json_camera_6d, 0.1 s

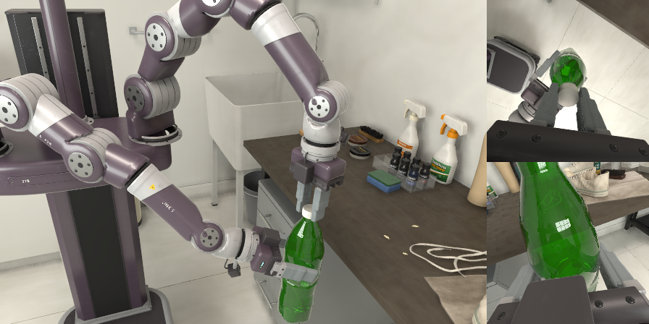R 133 213 787, 93 28 24, 9 45 -89, 82. L 134 95 727, -4 89 45, 61 38 -69, 30. Camera 1368, 3 -89 -45
{"right": {"position": [0.133, 0.213, 0.787], "rotation": [0.359, -0.845, -0.397, 0.089, 0.455, -0.886], "gripper": 0.082}, "left": {"position": [0.134, 0.095, 0.727], "rotation": [0.791, -0.248, 0.559, 0.610, 0.383, -0.693], "gripper": 0.030}}

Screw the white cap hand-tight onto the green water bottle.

{"right": {"position": [0.132, 0.211, 0.787], "rotation": [0.358, -0.846, -0.395, 0.101, 0.456, -0.884], "gripper": 0.073}, "left": {"position": [0.135, 0.094, 0.726], "rotation": [0.798, -0.249, 0.549, 0.602, 0.382, -0.701], "gripper": 0.047}}
